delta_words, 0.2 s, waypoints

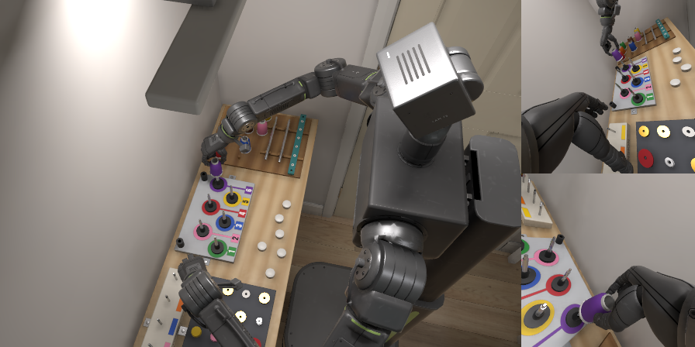R -142 1059 748, 1 100 0, -98 1 -21, 19, tips 13 17 104, 12 59 105, 6 38 52, -9 36 47, -18 35 43. L -144 1005 354, 0 100 0, 39 0 -92, 81, tips 13 10 103, 18 -89 104, 3 -89 105, -11 -90 102, -24 -88 86. Base. Camera 1201, 0 83 56, 100 0 0

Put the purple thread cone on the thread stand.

R down 39 near 1 tipaway 0 close 15t501513497i502488497m500500500r500500500l500500500 L right 0 B500500500
